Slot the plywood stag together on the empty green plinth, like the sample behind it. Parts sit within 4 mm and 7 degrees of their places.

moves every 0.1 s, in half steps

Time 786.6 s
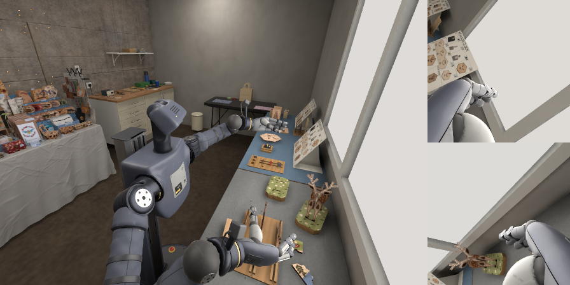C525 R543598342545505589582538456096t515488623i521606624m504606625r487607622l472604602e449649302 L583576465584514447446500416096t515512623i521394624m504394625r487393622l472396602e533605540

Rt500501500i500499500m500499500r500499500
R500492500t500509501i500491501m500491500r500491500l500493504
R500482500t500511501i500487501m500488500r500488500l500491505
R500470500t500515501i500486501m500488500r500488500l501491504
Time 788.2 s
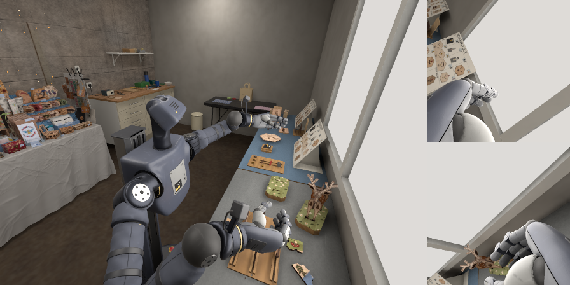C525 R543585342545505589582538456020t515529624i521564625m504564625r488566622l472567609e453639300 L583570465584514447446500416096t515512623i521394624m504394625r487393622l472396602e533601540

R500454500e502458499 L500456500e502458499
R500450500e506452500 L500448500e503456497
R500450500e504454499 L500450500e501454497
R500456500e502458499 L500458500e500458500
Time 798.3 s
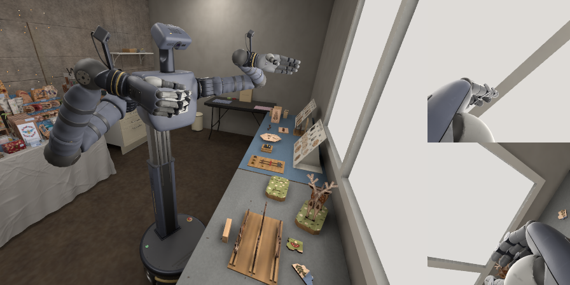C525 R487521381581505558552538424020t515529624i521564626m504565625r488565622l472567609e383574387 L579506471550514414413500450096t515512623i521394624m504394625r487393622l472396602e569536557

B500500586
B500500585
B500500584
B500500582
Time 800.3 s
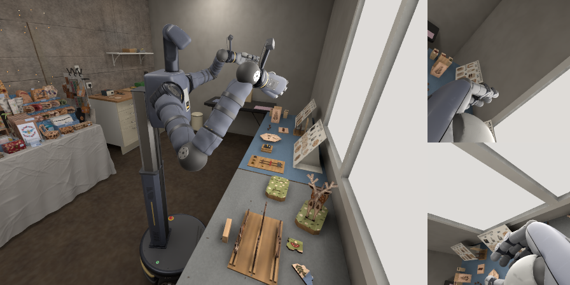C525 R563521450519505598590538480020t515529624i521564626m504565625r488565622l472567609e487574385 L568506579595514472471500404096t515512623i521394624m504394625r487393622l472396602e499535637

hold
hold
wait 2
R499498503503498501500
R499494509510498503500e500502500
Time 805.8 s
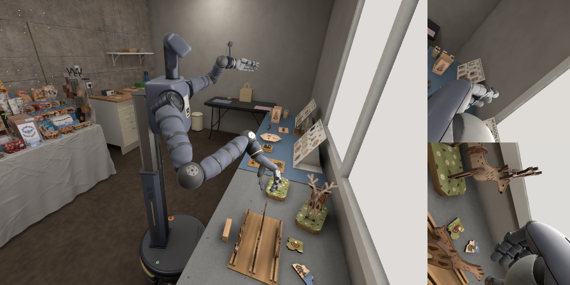C525 R561624413488582444598500479020t515529624i521564626m504565625r488565622l472567609e484596391 L568515579595514472471500404096t515512623i521394624m504394625r487393622l472396602e499544637

hold
R502500499
R504490494
R508482488
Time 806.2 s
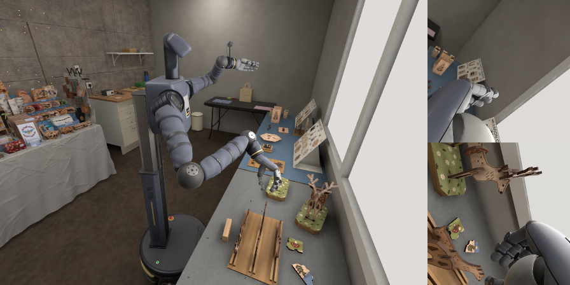C525 R561623412488582444598500479020t515529624i521564626m504565625r488565622l472567609e484596391 L568515579595514472471500404096t515512623i521394624m504394625r487393622l472396602e499544637

R512486482
R515498477
R514516480
R509530490
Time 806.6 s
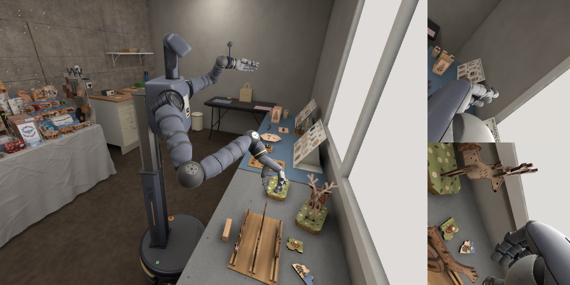C525 R564623408488582444598500479020t515529624i521564626m504565625r488565622l472567609e484595390 L568515579595514472471500404096t515512623i521394624m504394625r487393622l472396602e499544637

R502540506
R497546519
R491550527
R491548527
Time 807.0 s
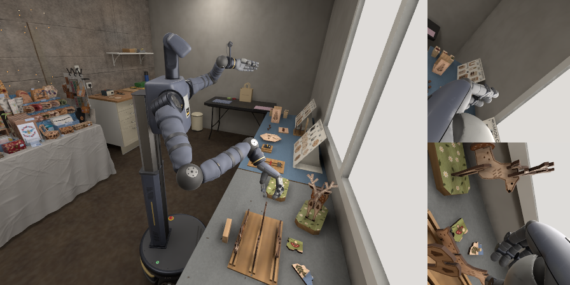C525 R564632411488582444598500479020t515529624i521564626m504565625r488565622l472567609e483599393 L568515579595514472471500404096t515512623i521394624m504394625r487393622l472396602e499544637

R494540517
R497530508
R499516503
hold
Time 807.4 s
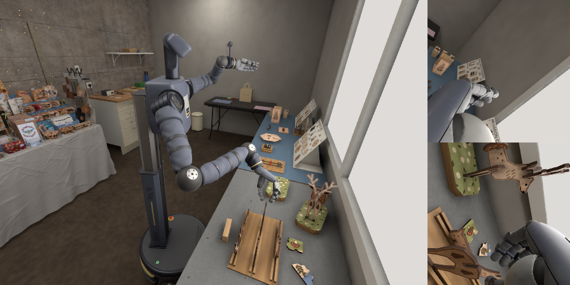C525 R563639413488582444598500479020t515529624i521564626m504565625r488565622l472567609e482602395 L568515579595514472471500404096t515512623i521394624m504394625r487393622l472396602e499544637

hold
hold
R499514498
R499530498
R500546500
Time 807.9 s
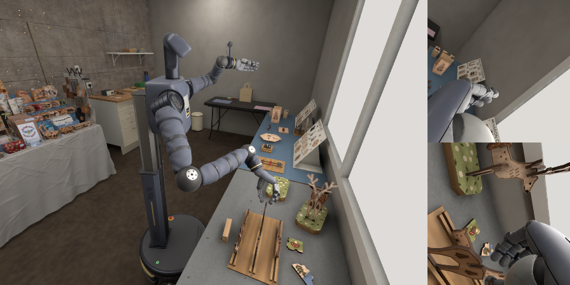C525 R563642413488582444598500479020t515529624i521564626m504565625r488565622l472567609e482603395 L568515579595514472471500404096t515512623i521394624m504394625r487393622l472396602e499544637

R500552500e498510507
R500550500
R500542500500500500500
R501532502
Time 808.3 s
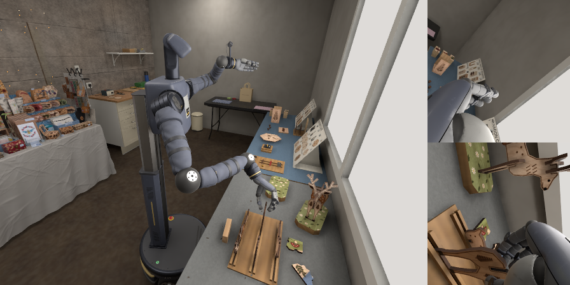C525 R563652413488582444598500479020t515529624i521564626m504565625r488565622l472567609e481605397 L568515579595514472471500404096t515512623i521394624m504394625r487393622l472396602e499544637

R500522500
R500512500
hold
hold
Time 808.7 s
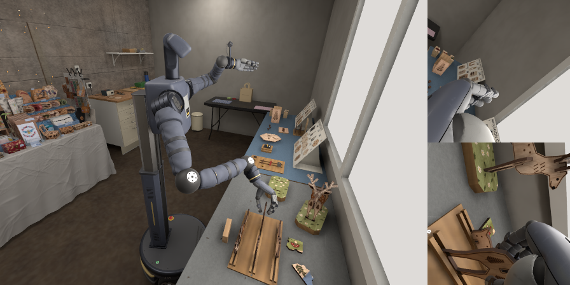C525 R563655413488582444598500479020t515529624i521564626m504565625r488565622l472567609e481606397 L568515579595514472471500404096t515512623i521394624m504394625r487393622l472396602e499544637

hold
Rt501513498i500492498m500492497
Rt503518495i500490497m500491496
Rt503518495i500491497m500491496
Rt503517494i500491497m501491496
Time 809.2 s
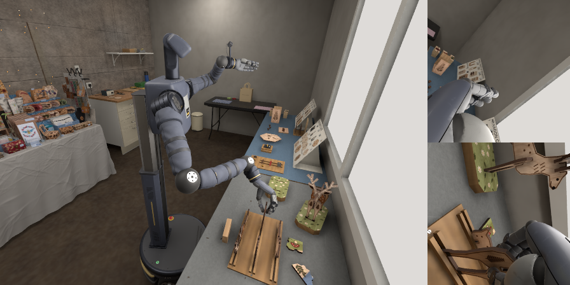C525 R563655413488582444598500479002t517541622i521558624m504557622r488565622l472567609e481606397 L568515579595514472471500404096t515512623i521394624m504394625r487393622l472396602e499544637

Rt503518492i500491496m501492495
Rt502519491
hold
hold
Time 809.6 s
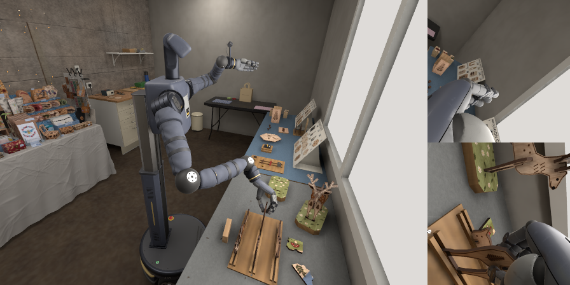C525 R563655413488582444598500479000t518543622i522559624m505557621r488565622l472567609e481606397 L568515579595514472471500404096t515512623i521394624m504394625r487393622l472396602e499544637

Ri499490496m500492496
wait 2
R500484500
R501466504498496501500
R508456516499488503500
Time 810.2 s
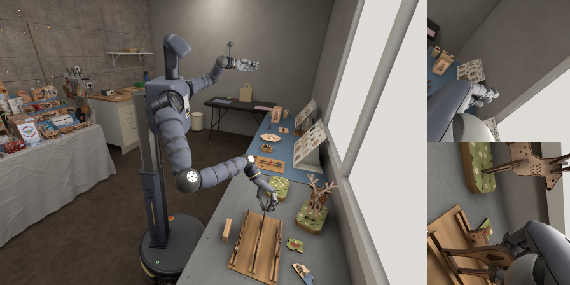C525 R563652414488582443598500480000t518542622i522559624m505557621r488565622l472567609e481605397 L568515579595514472471500404096t515512623i521394624m504394625r487393622l472396602e499544637

R515454533497482503500
R524454551496476506500
R531458569496468506500
R537464578496464506500
